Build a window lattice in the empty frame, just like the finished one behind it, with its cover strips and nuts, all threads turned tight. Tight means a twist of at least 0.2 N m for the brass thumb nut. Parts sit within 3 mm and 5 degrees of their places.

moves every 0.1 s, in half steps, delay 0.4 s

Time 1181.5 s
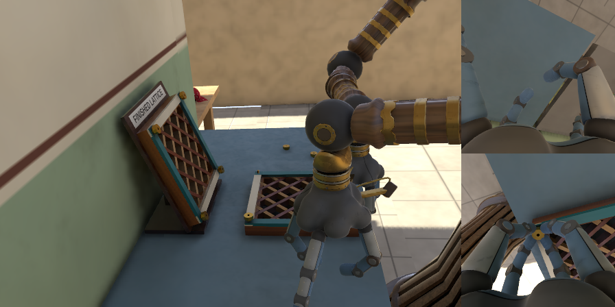C525 R566662493500600500466500594019t500481679i519501678m500519679r481500678e583593596 L534636411500600500585500447033t500526663i646500657m500474662r354500658e628546372

Rt500499500i501500500m500501500r499500500
Rt500499500
R504500502t500499500i502500500m500501500r499500500
Rt500498500i502500500m500502500r498500500
Rt500496500i504500500m500504500r496500500
Rt500495500i505500500m500506500r496500500
Rr496500500
Ri502499500
hold
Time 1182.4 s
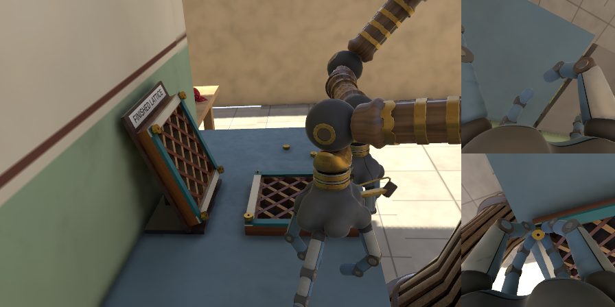C525 R566662493500600500465500594024t500478679i522501679m500522679r478500678e583593596 L534636411500600500585500447033t500526663i646500657m500474662r354500658e628546372

Rm500500499
hold
hold
R503498503
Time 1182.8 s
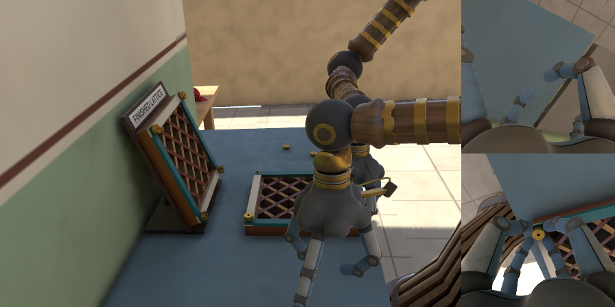C525 R566662493500600500465500594034t500473679i526500679m500527678r473500678e583593596 L534636411500600500585500447033t500526663i646500657m500474662r354500658e628546372

R503496503
R503492503
R502482509
R501472520
R499476547500494500500e500498544
R497486579500488500500e505500573
R497494598500476500500e508496592
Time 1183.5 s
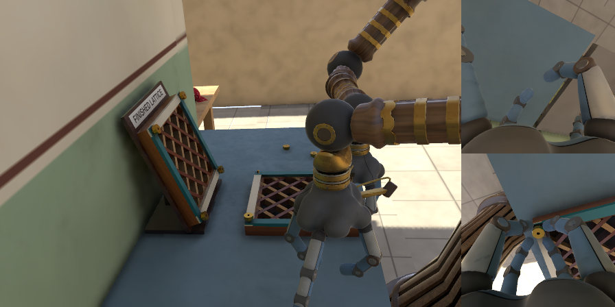C525 R566660494500600500465500594034t500473679i526500679m500527678r473500678e583593596 L534636411500600500585500447033t500526663i646500657m500474662r354500658e628546372

R498498605500462500500e503484598
R496500606502454499500e498472599
R496500606502450499500e497464598
R496500606502448499500e497456598
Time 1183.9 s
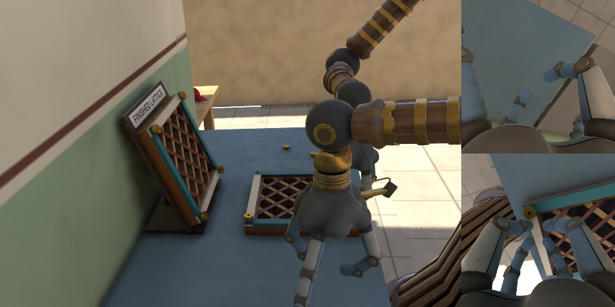C525 R565657509499600499456500590034t500473679i526500679m500527678r473500678e584593612 L534636411500600501585500447033t500526663i646500657m500474662r354500658e628546372

R496500606502446499500e499450597
R496500606503446497500e500444592
R495500605502448499500e505440589
R495498605502448499500e509434588
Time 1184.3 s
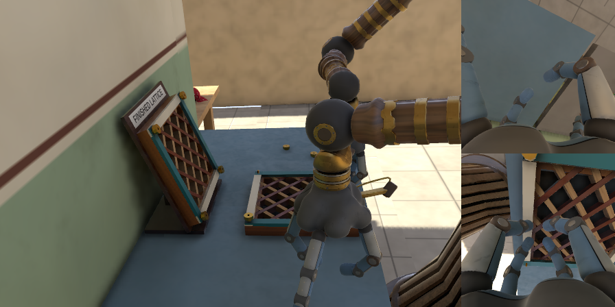C525 R564657532499600499426500567034t500473679i526500679m500527678r473500678e585585635 L534636411500600501585500447033t500526663i646500657m500474662r354500658e628546372

R496500606502448499500e511430584
R495500605502448499500e514428581
R495498605502448499500e518428576
R496498603500448497500e521426570
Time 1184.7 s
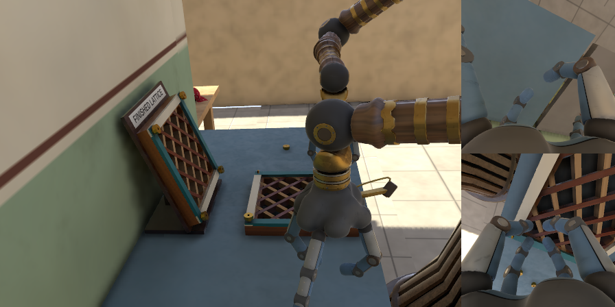C525 R563657555499600500405499532034t500473679i526500679m500527678r473500678e587572656 L534636411500600501585500447033t500526663i646500657m500474662r354500658e628546372

R496500603500448497500e523424566
R496500603500448500500e525422559
R496500603500448500500e527420555
R495504605502454499500e529430549
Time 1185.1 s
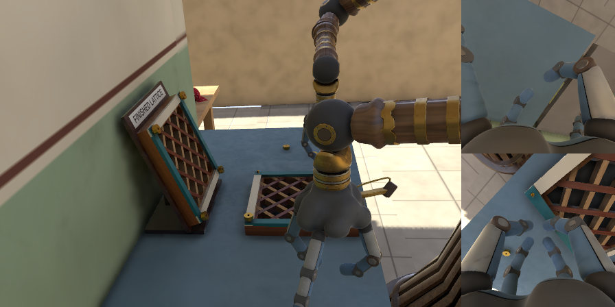C525 R562657578500600500400500492034t500473679i526500679m500527678r473500678e591556673 L534636411500600501585500447033t500526663i646500657m500474662r354500658e628546372

R496514603502460499500e531442542
R498528584500470500500e527468527
R500544557500484500500e519496513
R500546531500494500500
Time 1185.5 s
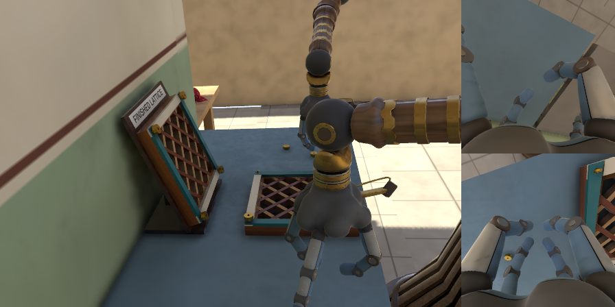C525 R561657601500600500411500455034t500473679i526500679m500527678r473500678e598539686 L534636411500600500585500447033t500526663i646500657m500474662r354500658e628546372

R500534513
R503520503
hold
hold
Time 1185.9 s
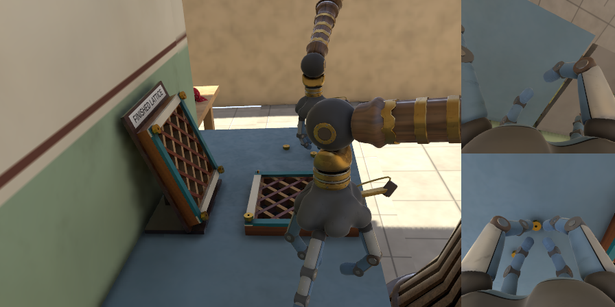C525 R560666614500600499419500442034t500473679i526500679m500527678r473500678e603537690 L534636412500600500585500447033t500526663i646500657m500474662r354500658e628546372

hold
hold
hold
R500500500
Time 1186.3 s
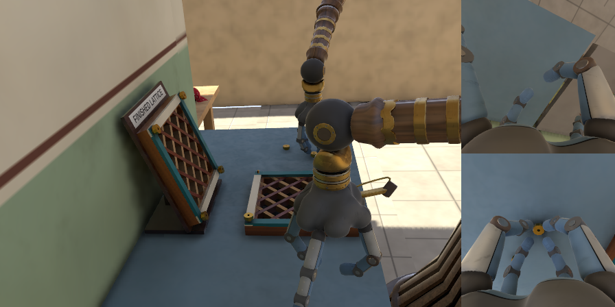C525 R561668615500600500419500442034t500473679i526500679m500527678r473500678e603539689 L534636411500600500585500447033t500526663i646500657m500474662r354500658e628546372

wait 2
R502514499t500502500i499500500
R502526499t500505500i495500500m500496500r504500500
R503522500t500505500
R503512500t500505500i495500500m500496500r504500500
R503506500t500505500i495500500m500496500r504500500
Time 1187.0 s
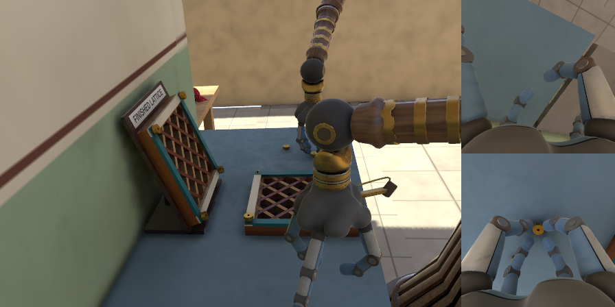C525 R560669615500600500419500442034t500473679i526500679m500527678r473500678e603540689 L534636411500600500585500447033t500526663i646500657m500474662r354500658e628546372

Rt500506500i495500500m500496500r504500500
R501498502t500502499i498500499m500499499r501500499
R501494502t500505496i492500495m500492495r507500495
R501486502t500510493i486500491m500485491r514499492
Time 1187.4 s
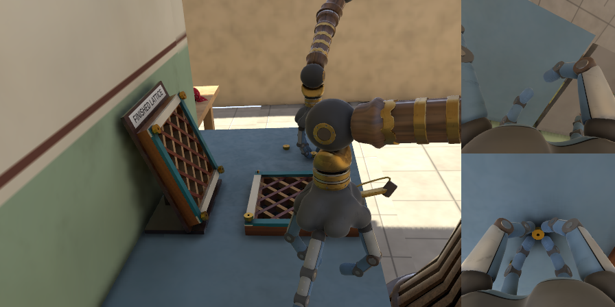C525 R560673614500600500419500442024t500479679i521500679m500523679r477500679e603542688 L534636411500600500585500447033t500526663i646500657m500474662r354500658e628546372

R501476502t500512493i483500490m500482490r517500491
R503464500m500483491
R497450497500494500500i485500492e488458504
R484436487500474500500
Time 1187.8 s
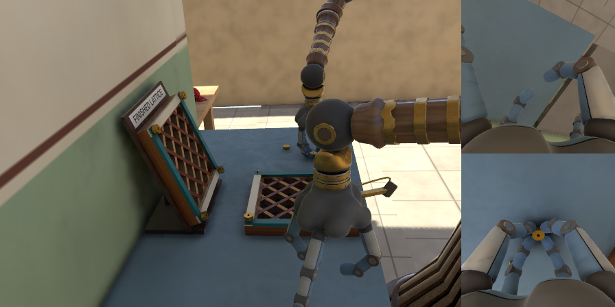C525 R560672614500600500419500442022t500481679i519500678m500522678r478500678e603541688 L534636411500600500585500447033t500526663i646500657m500474662r354500658e628546372

R471432477500452500500i485501492
R461448468500430500500
R452468459500416500500e423440449
R449484456500412500500e420454436
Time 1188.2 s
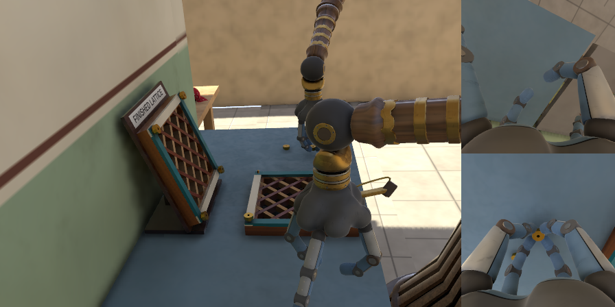C525 R559663614500600500421500438020t500482678i518500678m500522678r479500678e600532689 L534636412500600500585500447033t500526663i646500657m500474662r354500658e628546372

R448492455500412500500e430462439
R448496458500412500500
R448498458500412500500
R448498458500412500500e451484439
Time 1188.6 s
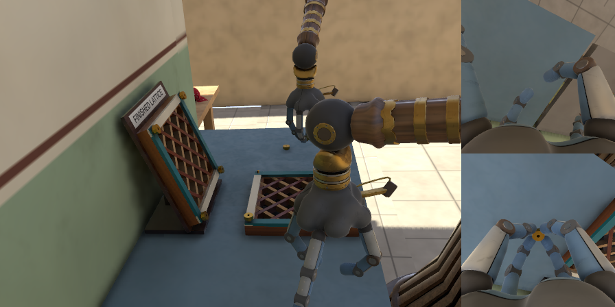C525 R550653606500600500466500406020t500482678i519500678m500522678r479500678e584519679 L534636411500600500585500447033t500526663i646500657m500474662r354500658e628546372

R450498458500414500500e454488440 Le496498501
R450500458498416501500e460494445
R452500459498416501500e466498448
R448494462498414501500e468500448
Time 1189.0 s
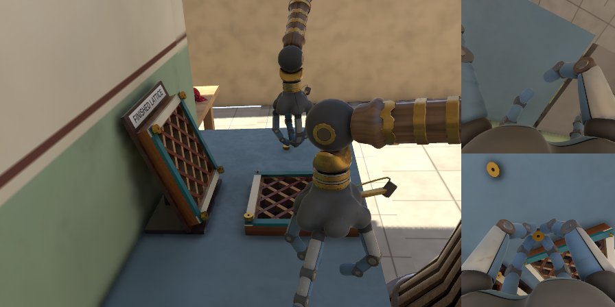C525 R537653596500600500533500406020t500482678i519500678m500522678r479500678e572515665 L534636411500600500585500447033t500526663i646500657m500474662r354500658e628545372

R450500461498414501500e471508449
R450502458500416503500
R449502456500420503500
R452510459500434500500e483540460
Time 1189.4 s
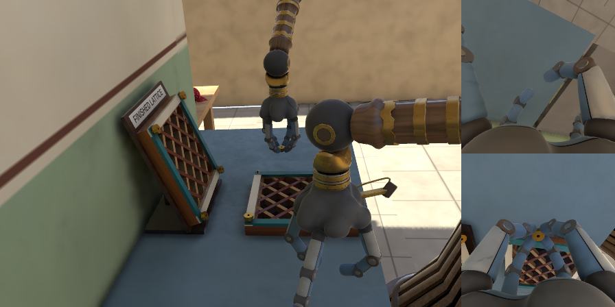C525 R526652586501600500584500446020t500482678i519500678m500522678r479500678e563514653 L534636411500600500585500447033t500526663i646500657m500474662r354500658e628546372

R454520463498454501500m499483491r516502491e489558468
R469526474498474501500e495552478
R484522490
R497516497
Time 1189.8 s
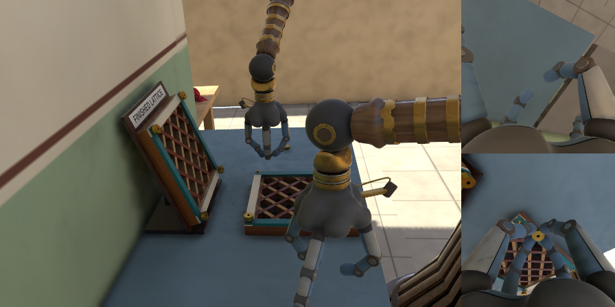C525 R514653577501600500600499505020t500482678i519500678m500522678r479500678e558519643 L534636411500600500585500447033t500526663i646500657m500474662r354500658e628546372

R500506500
hold
hold
hold
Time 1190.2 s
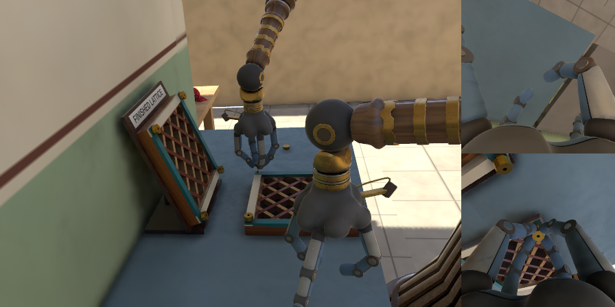C525 R508659572501600500598499522020t500482678i518500678m500522678r479500678e557527639 L534636411500600500585500447033t500526663i646500657m500474662r354500658e628546371

hold
hold
R503498503
hold
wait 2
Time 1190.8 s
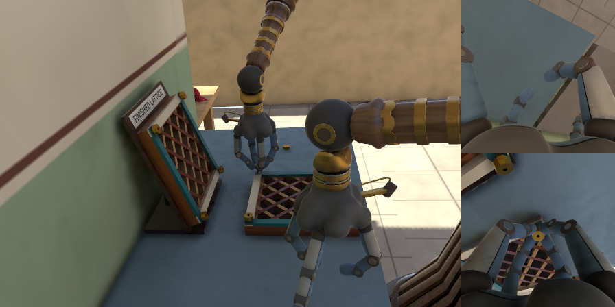C525 R508659572500600500598500521020t500482678i518500678m500522678r479500678e557527639 L534636411500600500585500447033t500526663i646500657m500474662r354500658e628546371

R501506502t500510495i486502493m499484492r515501493
R500512503
R500512503t499509495i487501493
R503510503m499484492r515502492
R504508502i488501493m499485492
R503506500501504502500
R503502500501518502500
